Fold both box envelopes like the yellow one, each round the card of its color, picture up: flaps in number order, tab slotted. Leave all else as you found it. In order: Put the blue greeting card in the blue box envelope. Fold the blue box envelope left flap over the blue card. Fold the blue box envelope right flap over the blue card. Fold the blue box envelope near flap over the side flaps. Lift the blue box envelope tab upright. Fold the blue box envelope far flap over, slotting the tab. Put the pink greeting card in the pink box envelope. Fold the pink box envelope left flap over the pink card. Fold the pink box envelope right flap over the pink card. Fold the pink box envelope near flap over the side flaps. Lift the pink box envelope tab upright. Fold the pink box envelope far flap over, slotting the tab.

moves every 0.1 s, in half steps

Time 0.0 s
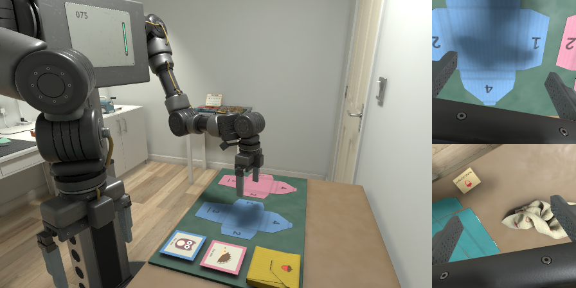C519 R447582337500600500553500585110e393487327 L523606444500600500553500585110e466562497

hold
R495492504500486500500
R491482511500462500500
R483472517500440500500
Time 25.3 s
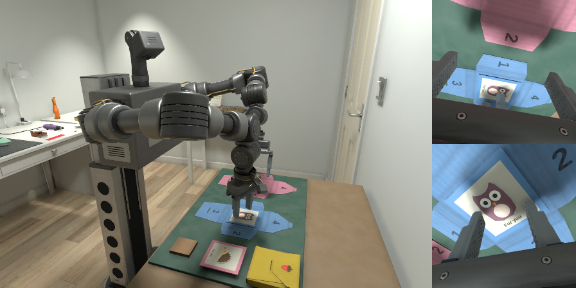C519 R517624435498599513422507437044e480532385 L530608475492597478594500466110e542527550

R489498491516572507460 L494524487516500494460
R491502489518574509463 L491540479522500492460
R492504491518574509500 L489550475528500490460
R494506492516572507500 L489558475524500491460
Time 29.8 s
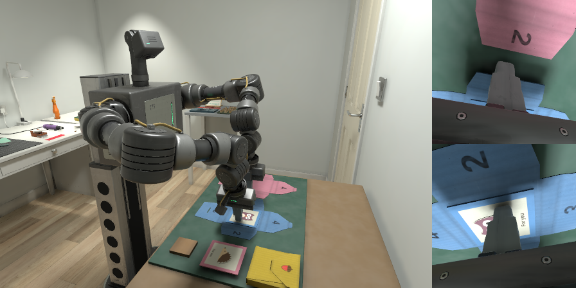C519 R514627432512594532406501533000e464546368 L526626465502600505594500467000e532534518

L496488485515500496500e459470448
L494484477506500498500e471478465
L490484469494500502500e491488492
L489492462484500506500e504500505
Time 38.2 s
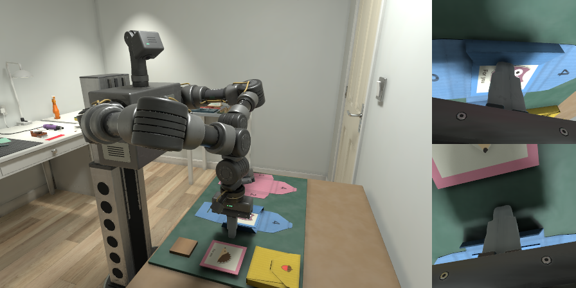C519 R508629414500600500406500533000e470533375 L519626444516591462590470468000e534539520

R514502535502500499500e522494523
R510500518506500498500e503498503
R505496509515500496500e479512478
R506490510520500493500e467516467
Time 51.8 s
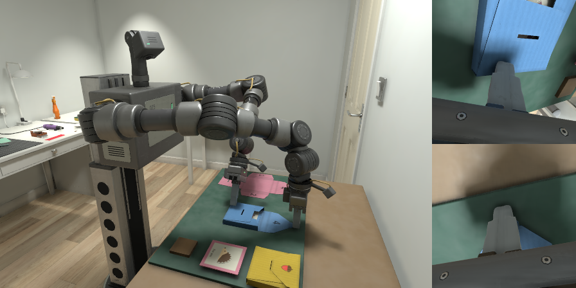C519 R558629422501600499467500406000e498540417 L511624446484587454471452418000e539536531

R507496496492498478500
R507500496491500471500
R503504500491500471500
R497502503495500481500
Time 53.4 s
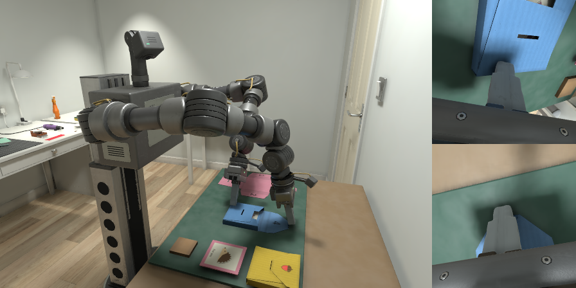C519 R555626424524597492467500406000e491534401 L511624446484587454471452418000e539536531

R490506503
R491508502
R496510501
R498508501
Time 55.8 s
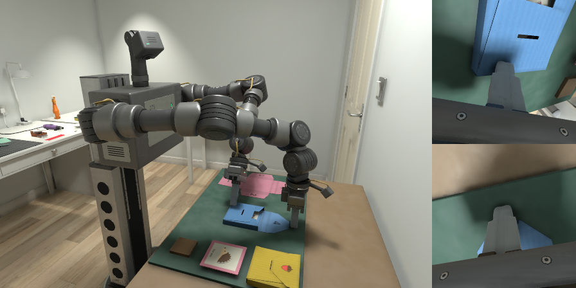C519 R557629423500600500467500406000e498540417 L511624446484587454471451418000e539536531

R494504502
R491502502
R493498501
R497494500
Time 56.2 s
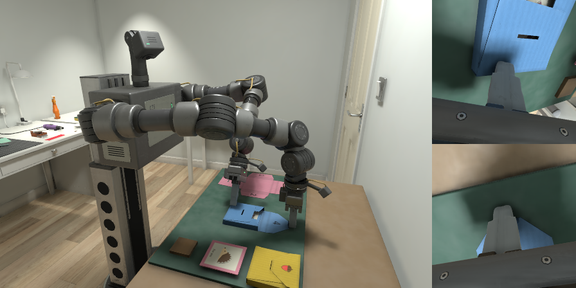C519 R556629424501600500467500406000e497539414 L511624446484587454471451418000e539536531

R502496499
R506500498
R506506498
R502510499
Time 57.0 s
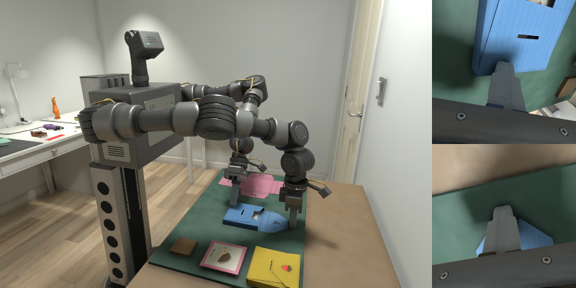C519 R556629423501600500467500406000e497539414 L511624446484587454471451418000e539536531

R496498501
R496494501
R496494501
R496492501
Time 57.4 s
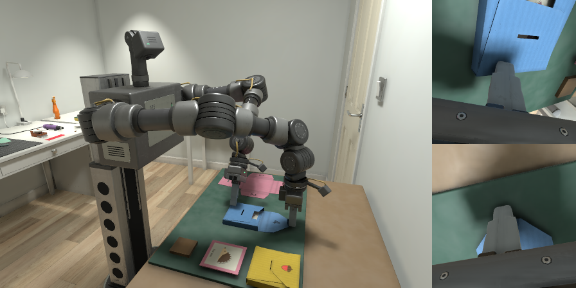C519 R556628423501600500467500406000e497538414 L511624446484587454471451418000e539536531

R496488501
R494484502
R493480504
R490476503
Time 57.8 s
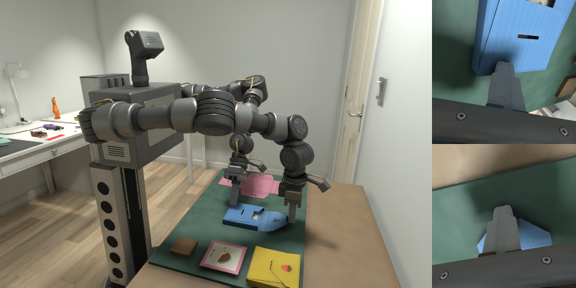C519 R555624424501600499467500406000e496536413 L511624446484587454471451418000e539536531

R484474506
R478472508
R469472510
R465474511
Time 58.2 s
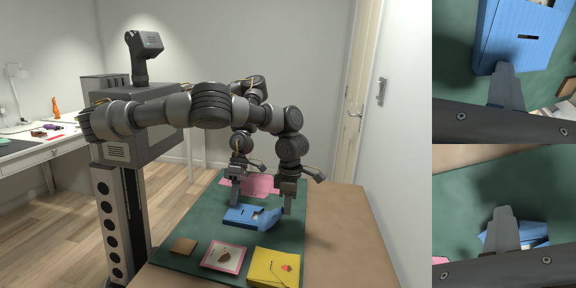C519 R550618425501600500467500406000e493530409 L511624446484587454471451418000e539536531

R463480512504500507500
R462488514506500513500
R463496512507500518500e499488506
R468506511507500520500e505490519
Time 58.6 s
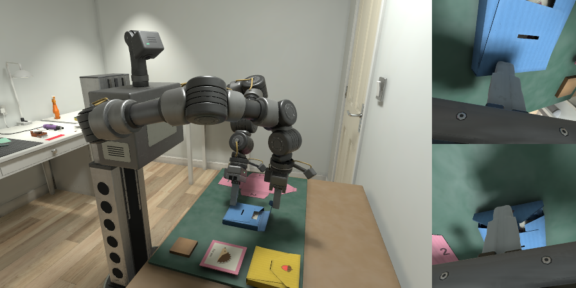C519 R542615428493600503467500406000e491527406 L511624446484587454471451418000e539536531

R484526506505500519500e516510531
R498548501506500516500
R506556498503500510500
R506552498
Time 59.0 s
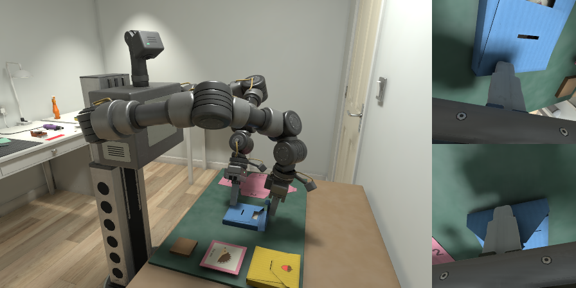C519 R540623429482598506467500406000e495532413 L511624446484587454471451418000e539536531

R503536497
R499520498
R494504502
R490494503
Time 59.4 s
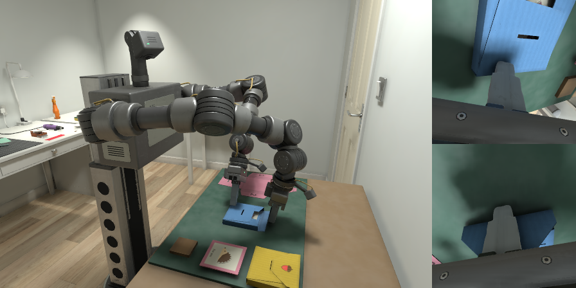C519 R540628429482598506467500406000e496536413 L511624446484587454471451418000e539536531

R485484504
R481478505500500500500
R480474507499500493500
R480476507496500485500
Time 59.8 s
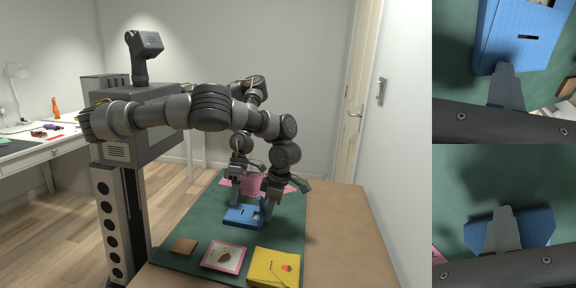C519 R537623430484599506467500406000e493531407 L511624446484587454471451418000e539536531

R483488504493500480500
R488500505492500478500
R493508504492500478500
R497510503495500481500
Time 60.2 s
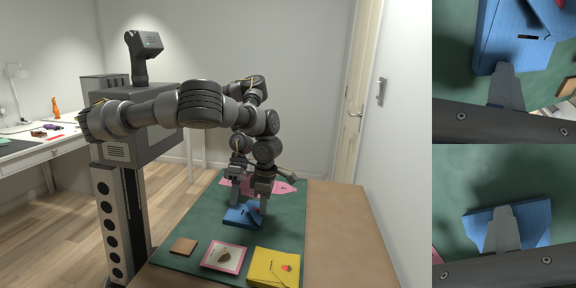C519 R533622431501600499467500406000e488528398 L511624446484587454471451418000e539536531

R498508501498500488500
R500506500
R502504499500500500500
hold
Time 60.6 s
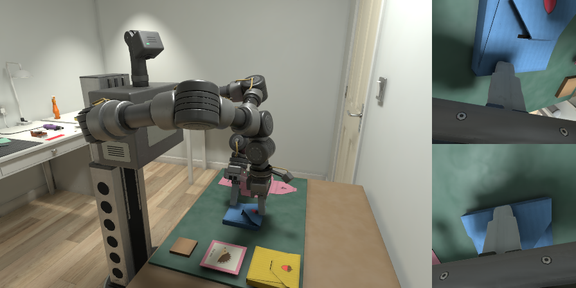C519 R533623431506600498467500406000e487528396 L511624446484587454471451418000e539536531

hold
R500506500
R500508500
hold
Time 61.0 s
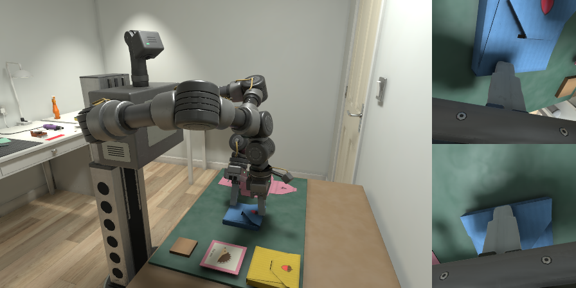C519 R533623431506600498467500406000e487529396 L511624446484587454471451418000e539536531

R502506499
R500506500
R500506500
hold
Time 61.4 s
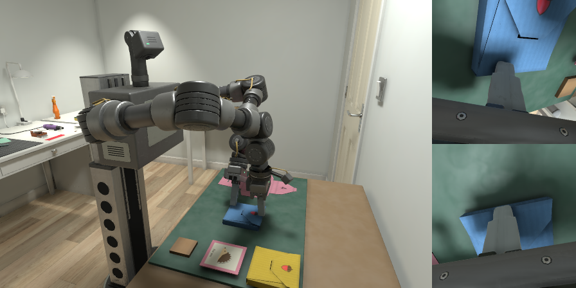C519 R533624431506600498467500406000e487529396 L511624446484587454471451418000e539536531

R502504499
hold
hold
hold
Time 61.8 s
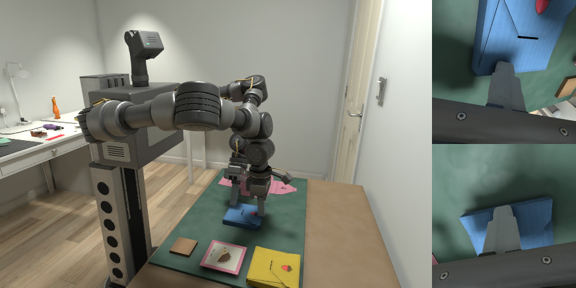C519 R533624431506600498467500406000e487529396 L511624446484587454471451418000e539536531

R500504500
hold
R497502500
hold
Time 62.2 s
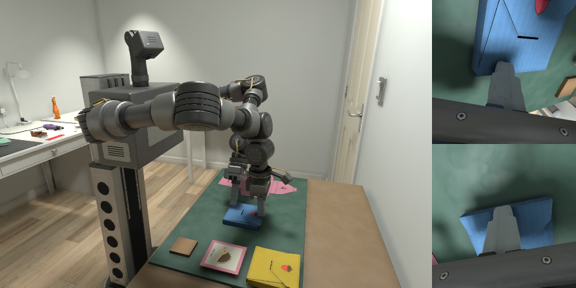C519 R532624432506600498467500406000e487529396 L511624446484587454471451418000e539536531

R497504500
R500506500
R500508500
hold
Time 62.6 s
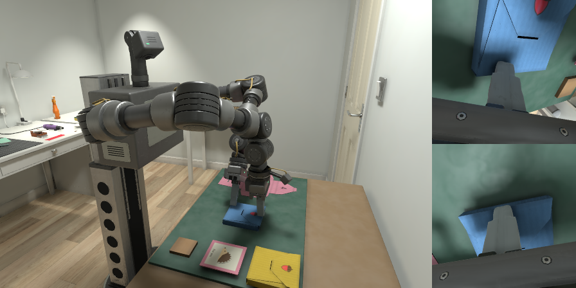C519 R532624432506600498467500406000e487529396 L511624446484587454471451418000e539536531

hold
R500500500 L501502502
R500488500 L501492502
R500472500 L501476502
R497460497500500500540 L503462503501498502500
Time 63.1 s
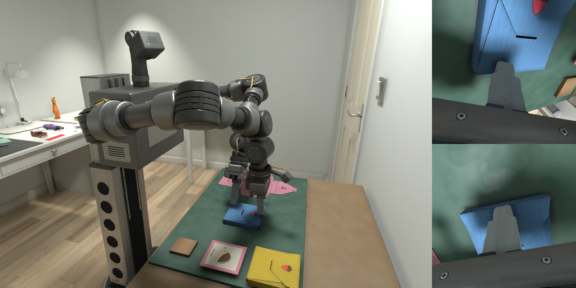C519 R532621432506600498467500406000e486527396 L511622446484588455471452417000e539534532

R484458477500500500540 L511458525504488505500e502466524
R467466454501500502540 L524464553506476508500e510468549
R450476430500500503540 L538470580510462512500e517468580
R436488410501502504540 L549472600513452515500e517472595
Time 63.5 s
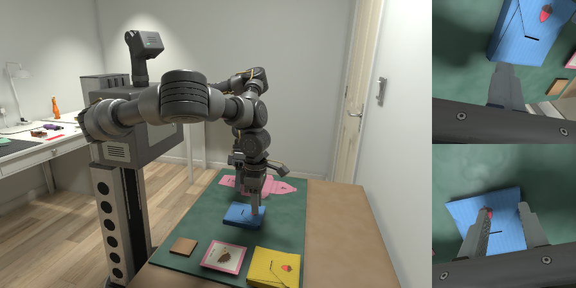C519 R526614422505600499467500406044e478522387 L516614457487589456488455412000e541527542

R428498401501502504540 L553480610514448517500e515476605
R426506402501500504540 L552488613515446518500e509484602
R427510400501500504538 L554492614515444518500e502488600
R431510404501502504500 L554494614515444518500e497490599
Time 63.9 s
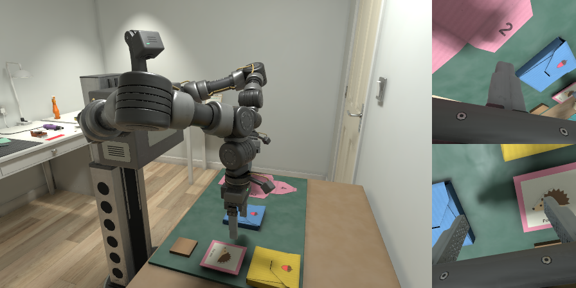C519 R510614401502600500466500406102e461522370 L528610481492592461531465412000e543523565

R446508425501502504500 L551496614515446518500e491492596
R462506448 L552494615517446520500e488496598
R481502477 L555494616515444518500e483498592
R495500494 L555494616515444518500e478494586
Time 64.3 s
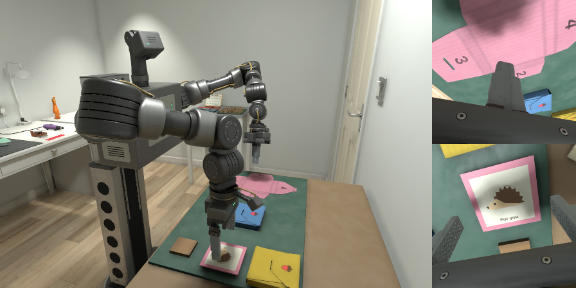C519 R501616389501600500466501406110e450524363 L539609506494595468569481430000e540522587

L552496613515446518500e476496577
L548496608515448518500e475498567
L538496586512458514500
L526496559509472508500
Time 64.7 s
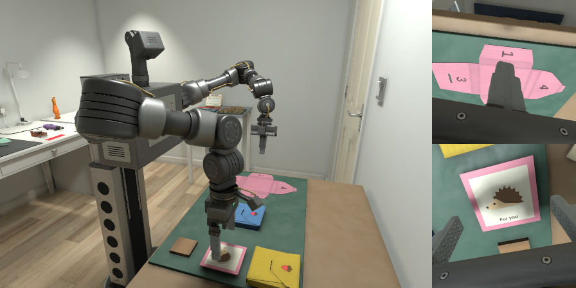C519 R501616389500600500466500406110e450524363 L549608529492596475592497460000e535522602

L514498530507486505500
L505498509
hold
hold
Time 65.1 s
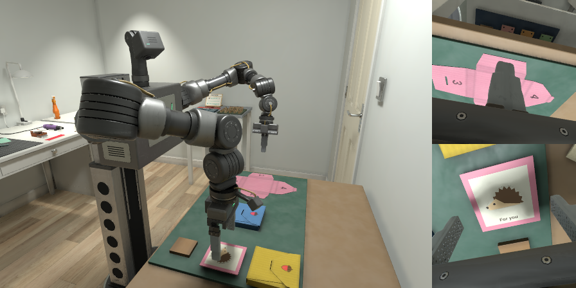C519 R501616389500600500466500406110e450524363 L551607533491597477594500466000e534522604

hold
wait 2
R498498501
hold
hold
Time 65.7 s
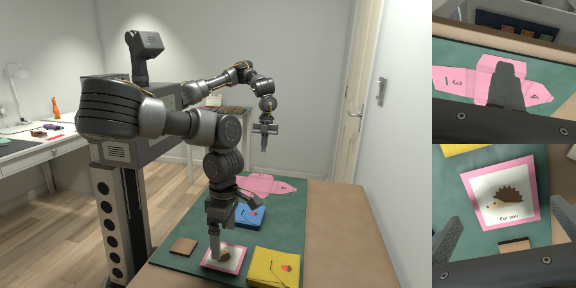C519 R501615389500600500466500406110e450524363 L551607533491597477594500465000e534522604

hold
R500512500
R502524499500498500500
R502536499
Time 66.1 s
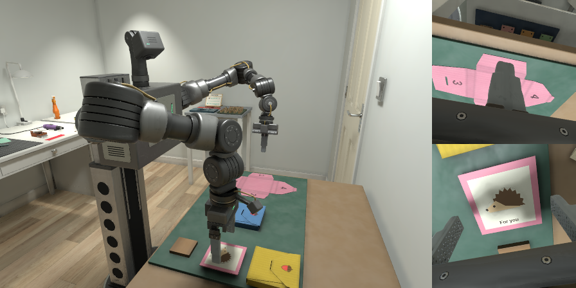C519 R501619389500600500466500406110e451525363 L551607533491597477594500465000e534522604

R500540500
R500534500
R500524500 L500500500
R500516500
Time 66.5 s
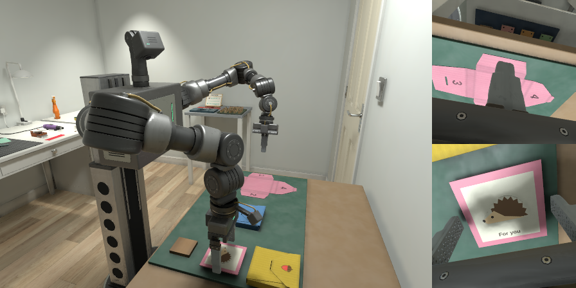C519 R501626389500600500466500406110e453530363 L551607533491597477594500465000e534522604

R500512500
R500508500
hold
hold
R498498501500500500486
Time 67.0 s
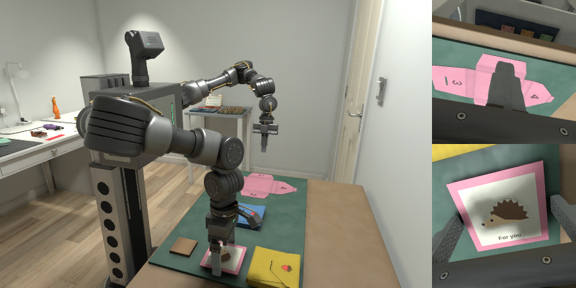C519 R501627389500600500466500406110e453531362 L551607533491597477594500465000e534522604

hold
R500500500
hold
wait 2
R500500500500500500496
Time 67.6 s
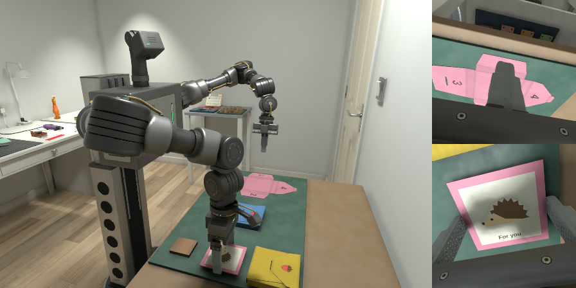C519 R501627389500600500466500406100e453531362 L551607533491597477594500465000e534522603

R500492500
R500484500
R500472500
R498462501
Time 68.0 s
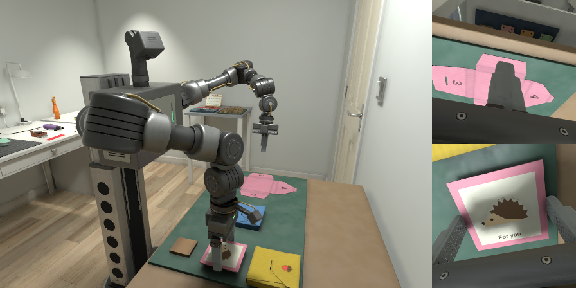C519 R501624389500600500466500406099e452529362 L551607533491597477594500465000e534522603

R498464501
R500472500
R502484499
hold
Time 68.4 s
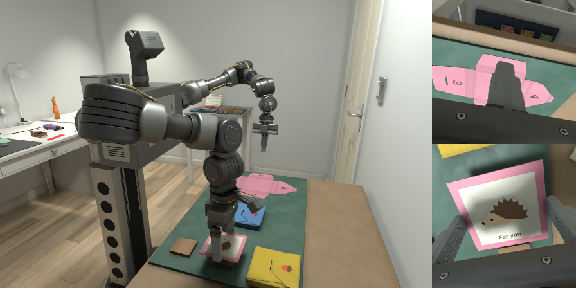C519 R501618389500600500466500406099e451526363 L551607533491597477594500465000e534522603

hold
hold
R508496525
R518494553
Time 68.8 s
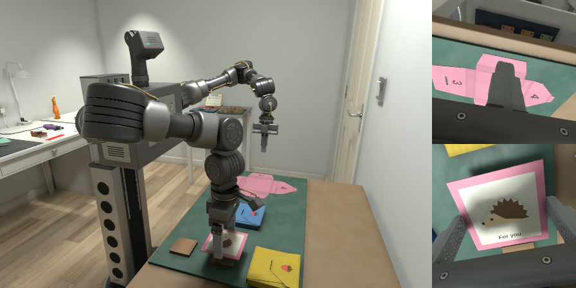C519 R502617392500600500466500406099e452525363 L551607532491597477594500465000e534522604

R527494576
R533494592e564486548
R535496598
R535498598
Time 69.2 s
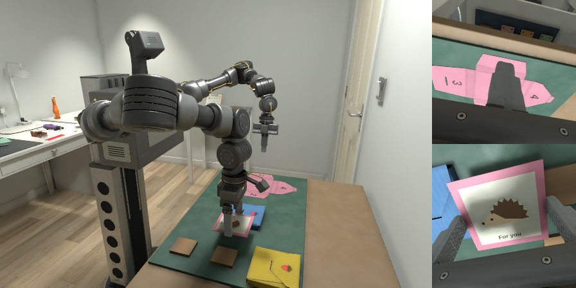C519 R509616412500600500466500406099e465523373 L551607533491597477594500465000e534522603

R534500597
R535500596
R534500597
R535498598e557494578
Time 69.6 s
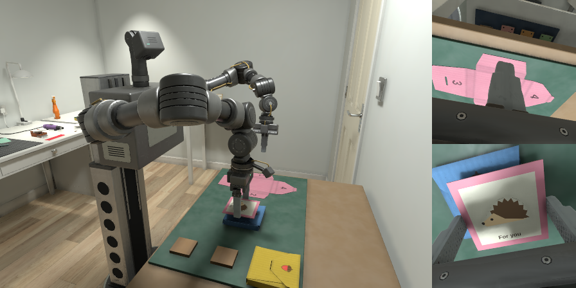C519 R517616433500600500466500406099e480524388 L551607533491597477594500465000e534522603

R534498597
R534498597
R534500597
R535500596
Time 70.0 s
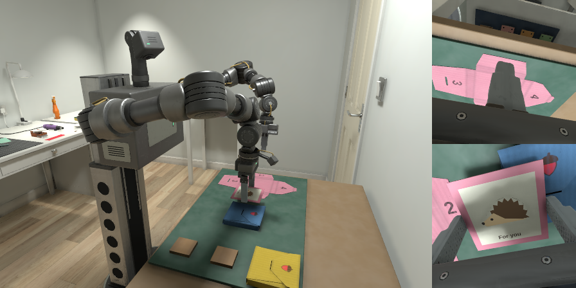C519 R525616454500600500466500406099e491524406 L551607533491597477594500465000e534522603

R535500596
R534502597
R534506597
R535510596
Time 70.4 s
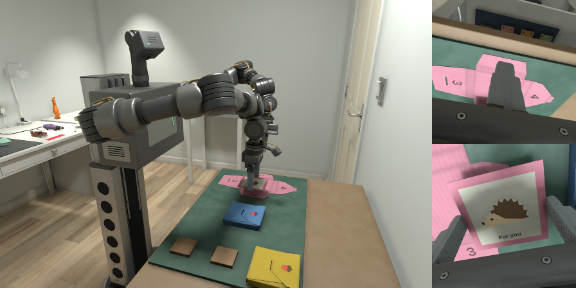C519 R532617476500600500466500406099e498526427 L551607533491597477594500465000e534522603

R534520594
R532528591
R525526568
R516520544
